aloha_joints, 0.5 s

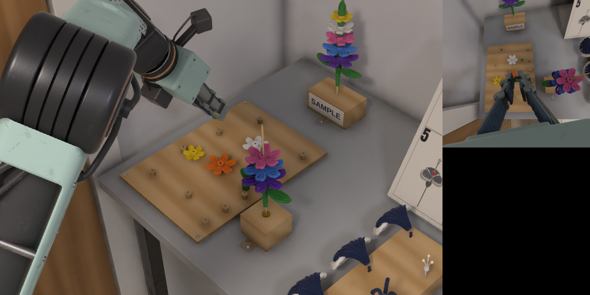R joints 37 30 58 107 113 -40 69, 636 30 198, 56 -12 -82, -19 -98 1, 12. Torso joints 306. Base. Camera -152 -437 919, 65 38 -66, 46 -89 -6
[0.652, 0.519, 1.015, 1.860, 1.968, -0.703, 1.200, 0.09, 0.306, 0.000, 0.000, 0.000]

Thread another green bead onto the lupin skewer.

[1.080, 0.307, 1.267, 1.950, 2.278, -0.691, 0.947, 0.00, 0.307, 0.000, 0.000, 0.000]
